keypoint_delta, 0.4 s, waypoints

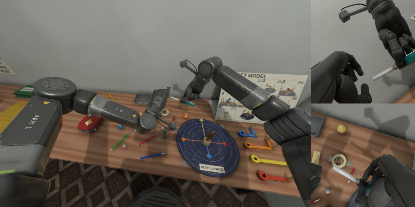R 142 400 410, -42 82 -39, 25 52 81, 4, tips 18 33 107, 18 59 109, 7 45 63, -10 43 56, -21 42 51. L 55 374 430, 30 58 76, -27 81 -52, 9, tips 17 -29 106, 18 -64 108, 6 -44 74, -10 -40 66, -21 -39 60. Head 9 38. Camera 553, -1 70 71, 100 2 0

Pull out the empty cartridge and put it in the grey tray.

R500500500502503504499498496t503525482i505477483m500500500r500500500l500500500 L541514505492496506491504501t500500500i500500500m500501500r500500500l500500500
